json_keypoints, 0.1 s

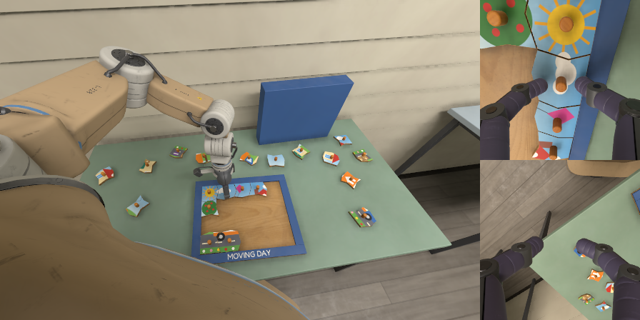R 320 -290 326, 0 0 -100, 0 100 0, 33, tips 0 -25 146, 0 25 146. L 344 261 37, 0 0 -100, 71 70 0, 28, tips 0 24 146, 0 -21 147. Base. Head 31 52. Camera 85 39 628, 53 32 -78, 52 -85 0
{"right": {"points": [320.3, -290.2, 446.1, 320.4, -316.7, 326.1, 320.4, -263.3, 326.2], "thumb": [0.0, -25.3, 145.8], "index": [0.0, 24.6, 146.4]}, "left": {"points": [343.4, 260.6, 157.0, 360.5, 277.5, 37.0, 326.5, 244.3, 36.9], "thumb": [0.0, 23.7, 146.1], "index": [0.0, -20.5, 146.6]}, "base": [0.0, 0.0, 0.000], "head": [0.549, 0.899]}

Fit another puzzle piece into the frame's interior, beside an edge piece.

{"right": {"points": [320.3, -290.3, 446.2, 320.3, -317.1, 326.1, 320.3, -263.0, 326.2], "thumb": [0.0, -25.4, 145.9], "index": [0.0, 25.5, 146.7]}, "left": {"points": [342.5, 261.8, 170.6, 362.5, 281.4, 50.7, 322.9, 242.6, 50.6], "thumb": [0.0, 26.0, 145.8], "index": [0.0, -26.0, 146.2]}, "head": [0.548, 0.899]}
